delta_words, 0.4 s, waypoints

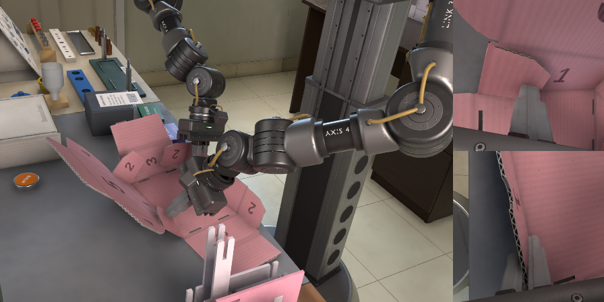R -3 648 937, -1 89 -45, -74 -31 -60, 3. L -47 628 759, -59 80 11, -41 -41 82, 0. Base. Camera 668, 5 53 85, 99 -10 0

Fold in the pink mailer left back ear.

R down 3 tipaway 0 close 3 L right 42 up 27 away 9 tipaway 0 B501500500
